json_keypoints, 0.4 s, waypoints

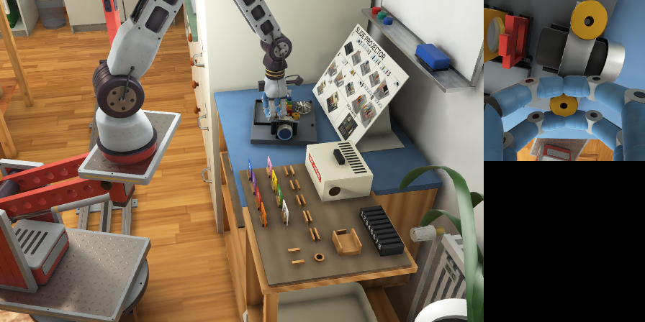R 687 244 89, 0 1 -100, 37 -93 -1, 0, tips 19 -6 130, 18 5 131, -18 6 131, -18 -5 130. Base. Camera 821 -1081 924, -14 78 -61, 99 17 -1
{"arm": {"points": [686.4, 243.1, 209.0, 683.0, 253.3, 89.1, 690.5, 234.7, 89.0], "thumb": [18.6, -6.1, 130.4], "index": [18.4, 5.2, 130.6], "middle": [-18.4, 5.7, 130.9], "ring": [-18.4, -5.4, 130.5]}, "base": [0.0, 0.0, 0.000]}

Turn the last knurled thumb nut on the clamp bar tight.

{"arm": {"points": [685.9, 243.5, 209.0, 692.1, 252.3, 89.0, 681.2, 235.5, 88.9], "thumb": [18.6, -0.5, 127.5], "index": [18.4, -3.5, 125.6], "middle": [-18.4, -4.4, 125.7], "ring": [-18.4, 3.6, 125.4]}}
